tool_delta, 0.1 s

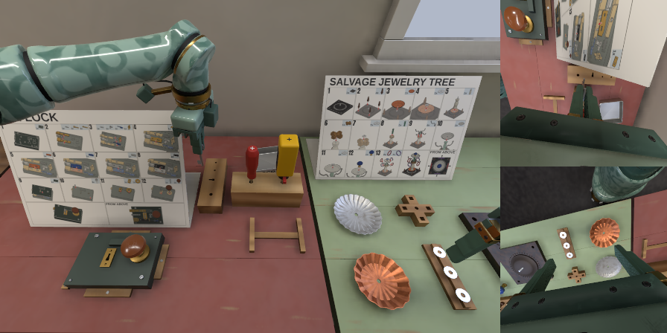R 370 345 134, 0 100 0, -100 0 0, 110. L -118 362 385, -8 100 1, 18 1 98, 4. Base. Head 0 48. Camera 564, 0 74 67, 100 0 0

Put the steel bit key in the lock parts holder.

R500500500500500500500 L498531518500501484496 B500500500
